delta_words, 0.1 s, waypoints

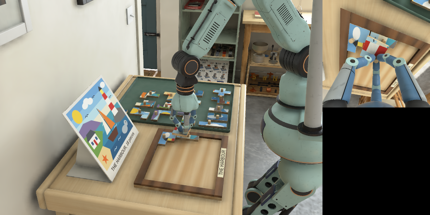R 76 652 1034, 0 100 0, 92 0 -40, 7, tips 0 -11 146, 10 5 146, -10 6 147. Base. Camera 729, 0 48 88, 100 1 0

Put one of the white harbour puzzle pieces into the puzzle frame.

R right 4 down 11 near 21 ccw 7 close 7t500508496i489494493m511493493 B500500500
